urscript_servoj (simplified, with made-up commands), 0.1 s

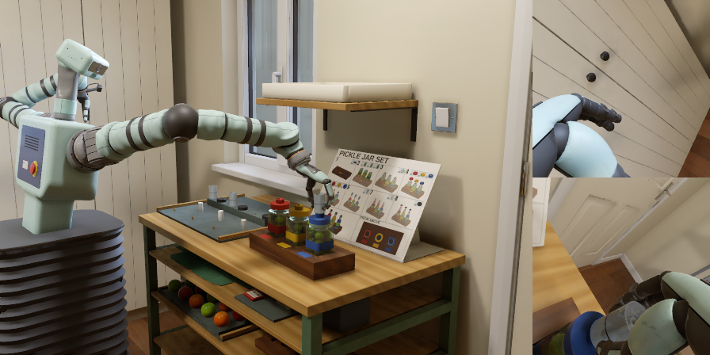R joints 99 100 -105 74 -129 77 -122, 479 -684 180, 1 -3 -100, 23 -97 3, 24, tips 13 22 104, 20 58 105, 5 58 104. L joints 125 126 -78 131 -161 155 -160, 304 469 346, 0 -1 -100, -41 -91 1, 81, tips 13 10 103, 18 -89 104, 3 -90 105. Torso joints 200. Base. Camera -505 -1668 525, 62 76 -19, 77 -63 -1
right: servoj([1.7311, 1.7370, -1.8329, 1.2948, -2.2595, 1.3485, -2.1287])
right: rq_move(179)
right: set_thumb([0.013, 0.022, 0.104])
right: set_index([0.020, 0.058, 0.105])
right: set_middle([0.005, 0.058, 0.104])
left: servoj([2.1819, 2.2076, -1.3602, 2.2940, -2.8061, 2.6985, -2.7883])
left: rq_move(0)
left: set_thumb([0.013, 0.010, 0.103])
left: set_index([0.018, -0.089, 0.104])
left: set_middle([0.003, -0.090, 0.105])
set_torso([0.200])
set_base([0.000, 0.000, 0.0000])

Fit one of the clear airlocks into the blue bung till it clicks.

right: servoj([1.7031, 1.7214, -1.8380, 1.2828, -2.2399, 1.3183, -2.1084])
right: rq_move(226)
right: set_thumb([0.015, 0.046, 0.096])
right: set_index([0.018, 0.045, 0.101])
right: set_middle([0.005, 0.047, 0.101])
left: servoj([2.1766, 2.1974, -1.3540, 2.2912, -2.8103, 2.7063, -2.7887])
set_base([0.000, 0.000, -0.0004])
